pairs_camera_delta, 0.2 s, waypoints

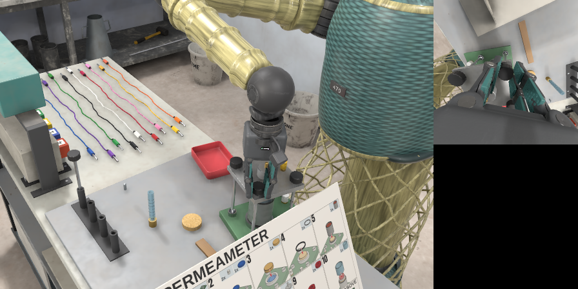R 89 86 947, -4 81 59, -100 -4 -2, 26. Base. Camera 840, 4 -81 -59

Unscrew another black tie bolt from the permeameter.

position x=+0 y=+0 z=+0 rotation rx=-0.9 ry=+17.1 rz=+13.1 grip=+10 | base forward=+0 left=+0 turn_left=+0.0
